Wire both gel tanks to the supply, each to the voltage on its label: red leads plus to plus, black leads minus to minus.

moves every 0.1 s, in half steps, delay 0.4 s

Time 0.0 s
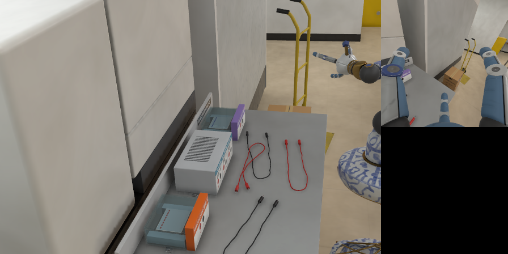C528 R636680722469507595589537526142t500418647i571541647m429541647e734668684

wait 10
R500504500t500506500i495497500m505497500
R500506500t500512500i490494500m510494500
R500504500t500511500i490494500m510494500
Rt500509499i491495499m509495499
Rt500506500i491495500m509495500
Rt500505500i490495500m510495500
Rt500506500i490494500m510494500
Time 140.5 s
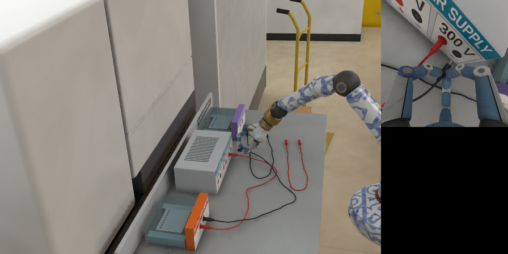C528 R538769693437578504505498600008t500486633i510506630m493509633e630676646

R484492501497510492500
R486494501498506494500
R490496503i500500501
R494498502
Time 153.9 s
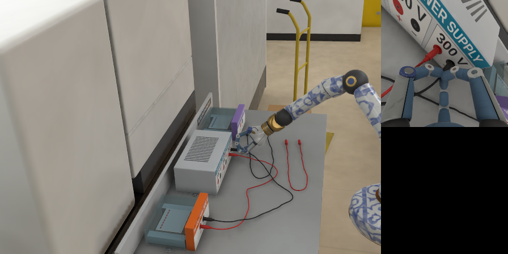C528 R533768693420560504496488599000t500489633i502501627m490505633e643684665

R559464480502494474500m497502500
R561466484504494470500
R551472487504494474500
R537480492501496482500
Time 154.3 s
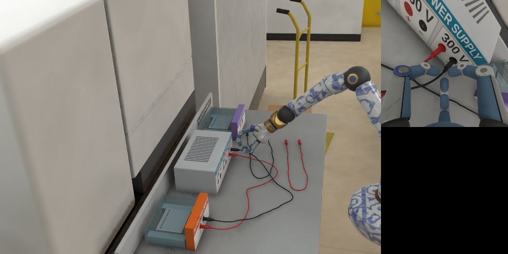C528 R538764691424565502493489599020t500481632i515509632m484509633e644678660

R520490497501500488500
hold
hold
hold
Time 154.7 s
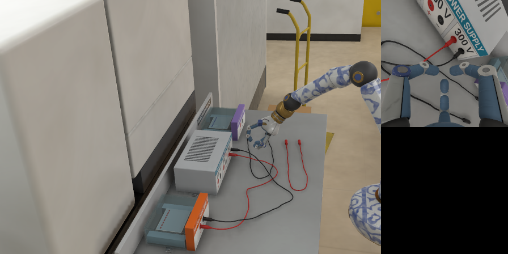C528 R550758688436577501487488598024t500480633i517510632m482510632e643668644

hold
B499495500
B496485500
B493475500
B492468500
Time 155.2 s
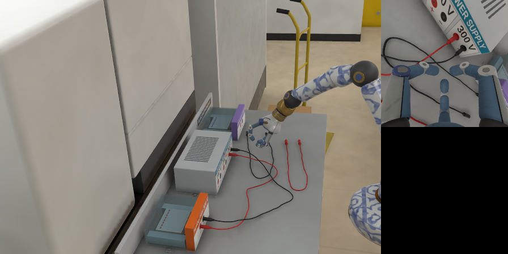C528 R552757687439579501487489598024t500480633i517510632m482510632e643666641

B491462499
B489458499
R502500502 B489458500
B489459500
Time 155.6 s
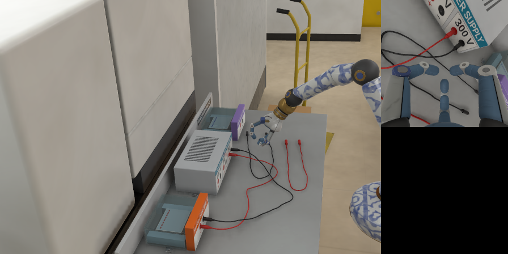C528 R555757693439580501487489598024t500480633i517510632m482510632e646666646

B490463500
B492470500
B495478500
B497487500
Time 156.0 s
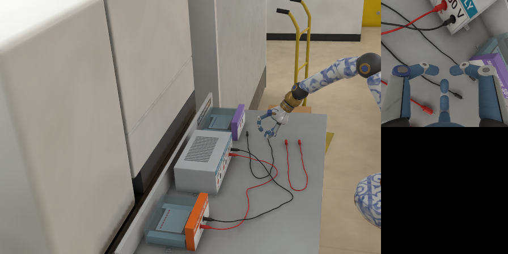C528 R565757709439579501487489599024t500480633i517510632m482510632e656666662

hold
hold
hold
hold
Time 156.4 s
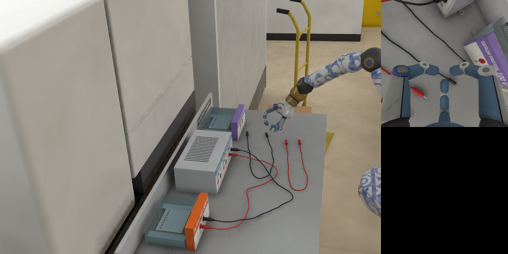C528 R572757721439579501487489599024t500480633i517510632m482510632e663666675

hold
hold
R500502502502510498500
R500504506502520496500
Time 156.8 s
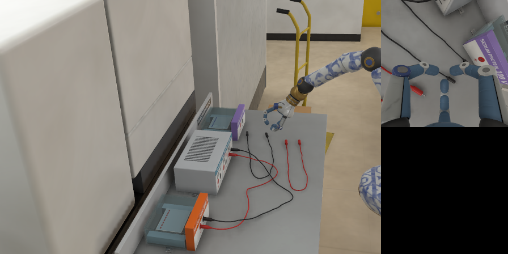C528 R572758722439579501487489598024t500480633i517510632m482510632e664666675

R497506508502530494500
R497508510503540492500
R495506510505546492500
R495504512505550490500
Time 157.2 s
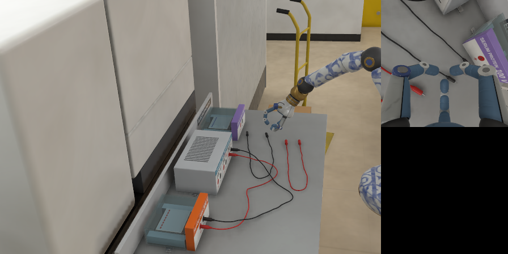C528 R573758722440580504490488599024t500480633i517510632m482510632e663666675

R497504514503552488500
R495502514503552488500
R495502514503552490500
R497504514501554490500
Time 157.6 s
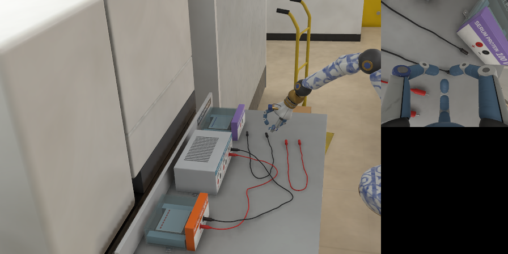C528 R572759725447582521517486598024t500480633i517510632m482510632e658665666

R497510514499554488500
R495516514499552488500
R495526514499544490500
R497532512499538492500
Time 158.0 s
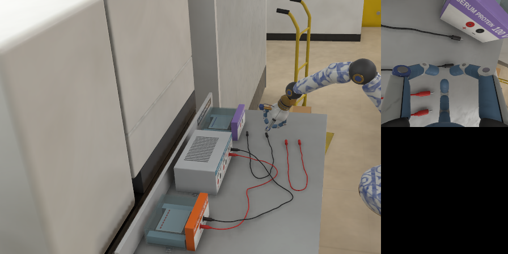C528 R572760728463585537548483586024t500480633i517510632m482510632e644670652

R499536512498528494500
R499536510498518496500
R500522506500510500500
hold
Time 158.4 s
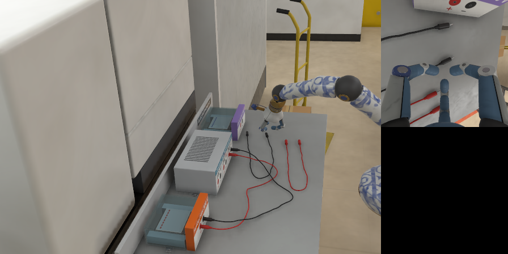C528 R572763732489588546578479559024t500480633i517510632m482510632e630683645

R500500498500500500500
hold
hold
R499504510500502500500
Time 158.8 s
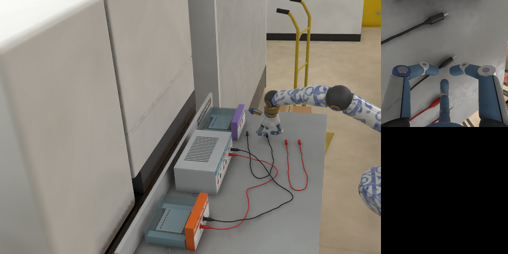C528 R572770734499589546586477546024t500480633i517510632m482510632e624691646

R499512520500504500500
R498520524500504500500
R501522522500504500500
R499522514
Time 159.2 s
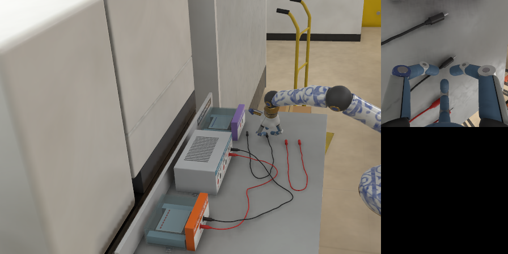C528 R572770734499589546586477546024t500480633i517510632m482510632e624691646

R499522508
R500518504
R500512502
hold
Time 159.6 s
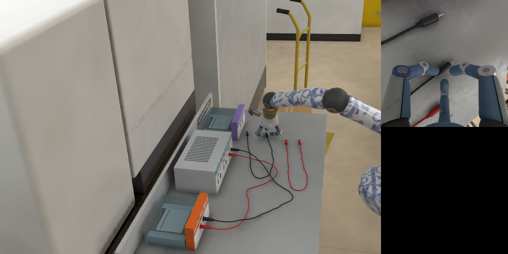C528 R572774739501589546587477543024t500480633i517510632m482510632e622695650

R502506500
Rm500499501
hold
hold
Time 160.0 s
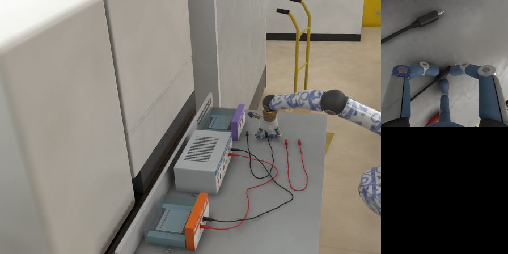C528 R572777740500589546587477543024t500480632i517510632m483510632e621697651

hold
Rt500502501i498499500m501498501
R500506502t500504501i496498500m503497501
R500508502t500504501m503497501
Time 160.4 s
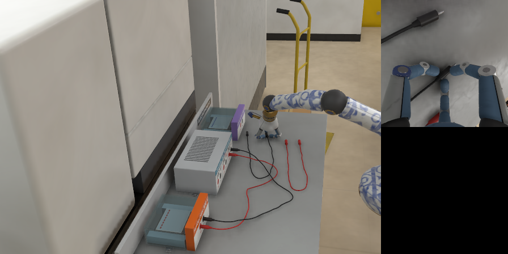C528 R572777740500589546587477543023t500480632i517510632m483510632e621697651

Rt500504500m504498500
R500510500t500504500i496497501m503498500
R500510502t500499500m499500500
Rm499500500
hold
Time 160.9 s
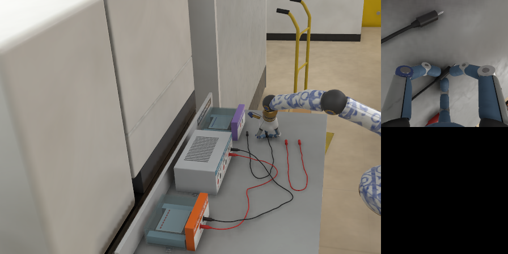C528 R572777740500589546587477543018t500484633i516510632m486508632e621697651

Ri497497501
Ri497496501
R500512500
hold
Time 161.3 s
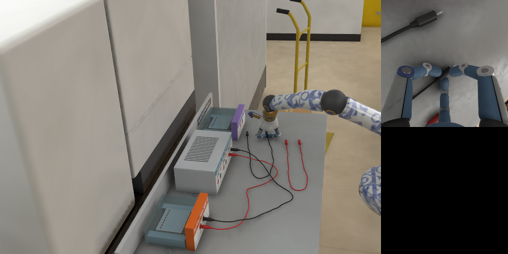C528 R572777740500588547587477543016t500485633i515510632m487508633e621697651

Ri501499501
R498512498t500503498i497496498m504497497
Rt500506496i493494495m508495494
Rt500508496i490492494m510494493
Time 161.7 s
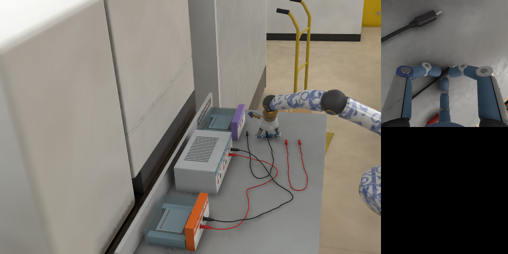C528 R572777740500588547587477543016t500484632i513510632m487508633e621697651

Ri491494496
Ri495497500m509493494
Ri498499503m510491493
Rt500506496i500501504
Ri501501505
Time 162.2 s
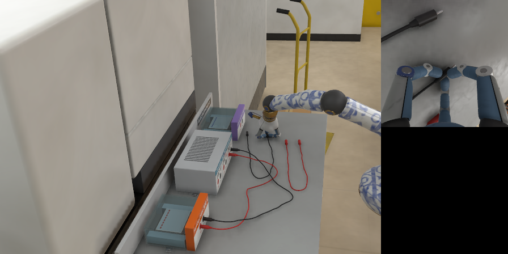C528 R572778740500588547587477543010t500487631i511507628m489508631e621697651

R500508502i501502505m508490492
R500498502
R500484502
R500466502t500507494i501502505m509489490
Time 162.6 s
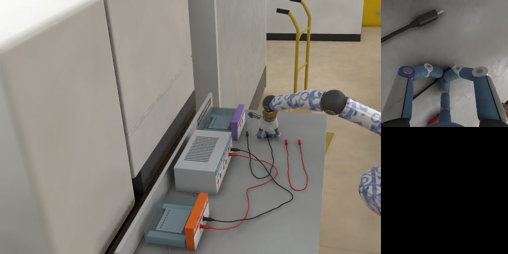C528 R572778740500589546587477543006t500488631i506504626m490508632e621697651

R500454500t500505496i504503505m506491493
R500456500
R500464500m507491492
R502478500i501501502
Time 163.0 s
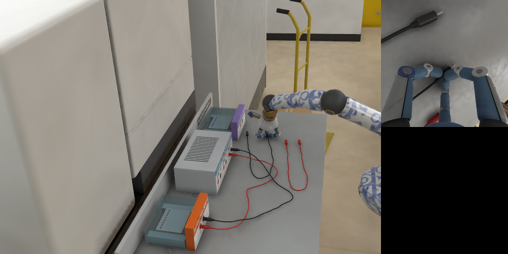C528 R572777740501589546587477543007t500487632i506505627m489508632e621697651

hold
hold
hold
R491496477502492500500
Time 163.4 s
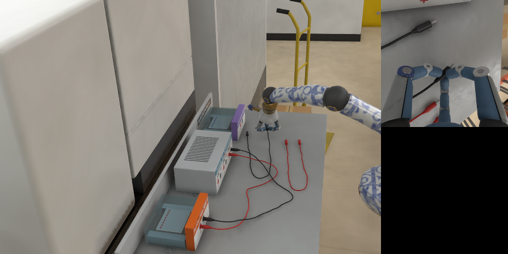C528 R572767740501589546587477543010t500486632i509507631m488507632e623693651

R481492451504482500500
R473486424504472500500
R466484408506466500500
R463480395506462500500
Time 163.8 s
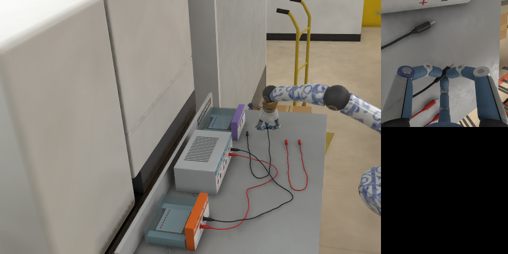C528 R572766740500589546587477544010t500486632i510507631m488507632e623693651

R459480387506458502500t500507495m508491492
R457486385506456502500i499500500m509491490
R457492383508456503500t500508494i497499500m510490490
R457500383506456504500i497499499
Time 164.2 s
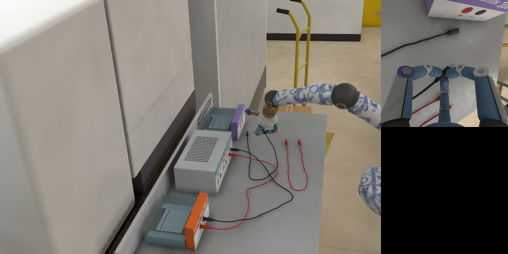C528 R564763722489587549575475561010t500486632i510507631m488507632e627686640

R457506383506456504500
R457512385506458506500
R457516385504458506500
R459516385504456506500
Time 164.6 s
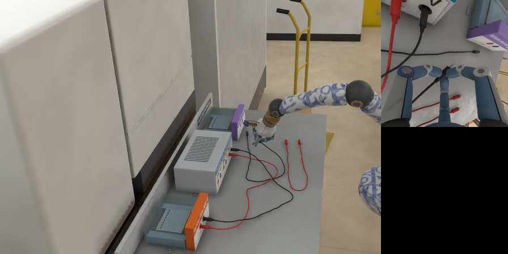C528 R554761697471583547551472581010t500486632i510507631m488507632e635679627

R459516387504456506500
R459516385504456506500
R457516391501458508500
R451514415499466508500i498500500m509490490
